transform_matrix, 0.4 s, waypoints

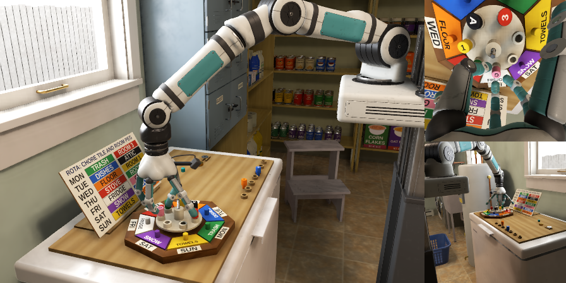R 589 437 90, 0 0 -100, 59 81 0, 32, tips 0 -24 147, 112 -36 130, 14 19 146, -14 19 147, -112 -36 130. Base. Camera 162 1226 568, 31 -89 -32, -94 -33 -1
matrix: -0.807 0.590 0.002 0.589 0.590 0.807 -0.003 0.437 -0.004 -0.001 -1.000 0.090; gripper: 0.032; thumb: 0.000 -0.024 0.147; index: 0.112 -0.036 0.130; middle: 0.014 0.019 0.146; ring: -0.014 0.019 0.147; little: -0.112 -0.036 0.130
base: 0.000 0.000 0.000

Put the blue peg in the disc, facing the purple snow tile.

matrix: -0.792 0.611 0.003 0.572 0.611 0.792 -0.003 0.392 -0.004 -0.001 -1.000 0.141; index: 0.112 -0.037 0.129; middle: 0.013 0.019 0.146; ring: -0.014 0.020 0.147
